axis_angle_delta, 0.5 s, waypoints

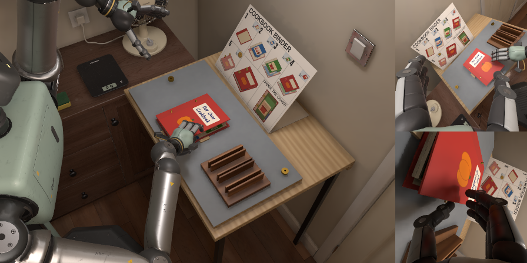R 504 269 83, 44 70 -56, 17 55 82, 21, tips 0 -22 144, 23 17 146, 0 17 146, -23 18 147. L 392 433 400, 75 -1 -66, -35 -86 -38, 126, tips 0 76 145, 23 -74 147, 0 -74 147, -23 -74 147. Base. Camera 461 -538 1195, 4 59 -81, 100 -7 0

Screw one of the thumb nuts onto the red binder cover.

right position: -2.0 -2.8 3.7; rotation: -0.58 0.53 0.62 0.2; gripper: 1.9; thumb: 0.0 0.3 0.1; index: 0.0 0.0 0.0; middle: 0.0 0.0 0.1; ring: 0.0 0.0 0.0
left position: 0.0 0.1 0.0
base: 0.0 0.0 0.0
